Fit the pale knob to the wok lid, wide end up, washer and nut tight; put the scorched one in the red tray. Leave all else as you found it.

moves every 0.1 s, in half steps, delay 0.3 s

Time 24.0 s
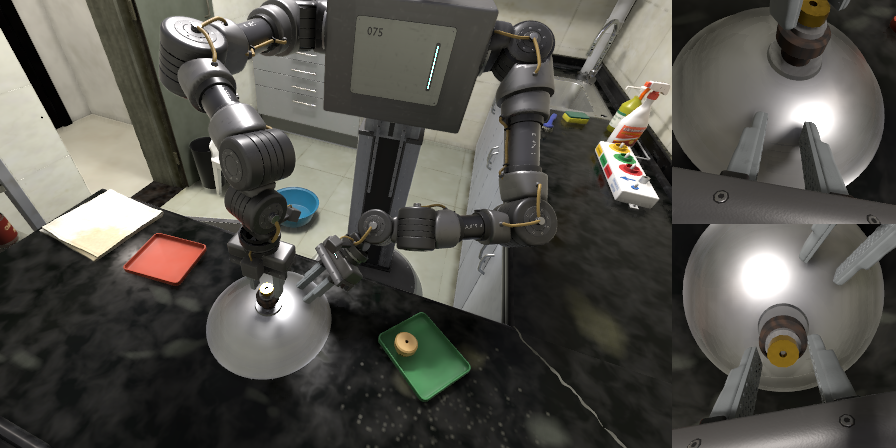C543 R476639348500600500594500465042e446547396 L493652356430564468458500591029e607613378

R499500497
R499500497500500500473
hold
hold
R500500500
hold
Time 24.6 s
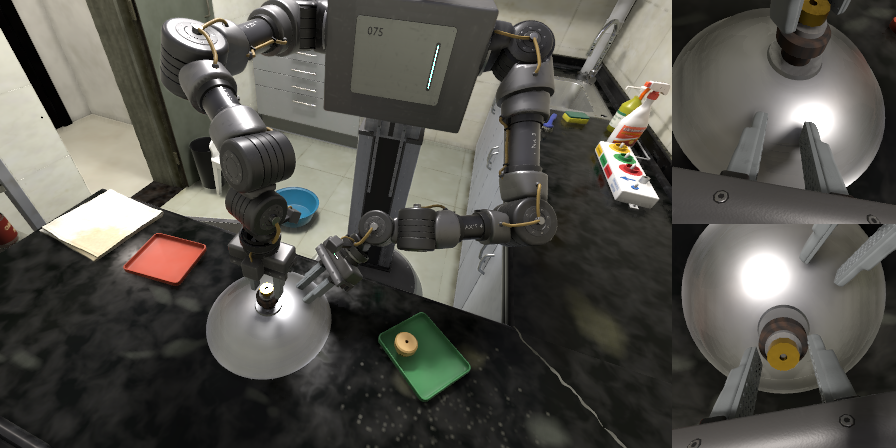C543 R476639348500600500594500465041e446547396 L493652356430563467458500591029e607613378

hold
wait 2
R500500500501450498500
R500500500501400498500
R500500500501368498500e511466498
R500500500500366500500
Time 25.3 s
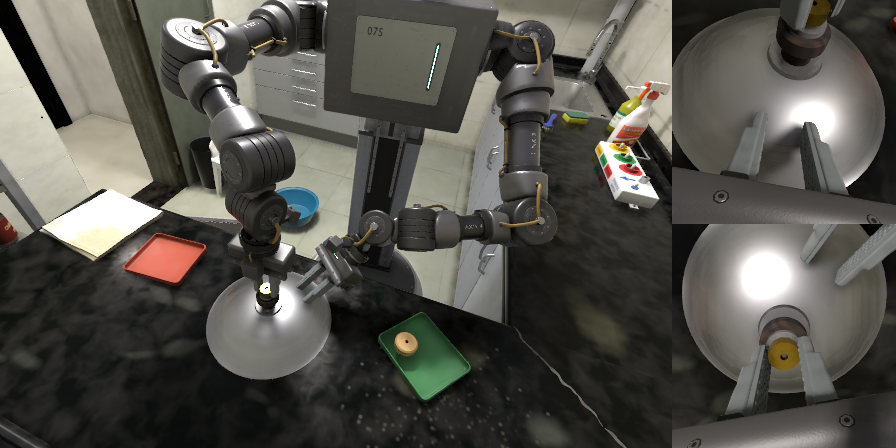C543 R476639349500600500594500466025e446547396 L493652356430563467458500591029e607613378

R500500500500366500500
R500500500500366500500
R500500500502366501500
R500500500502368501500e509490497
R500500500502368501500
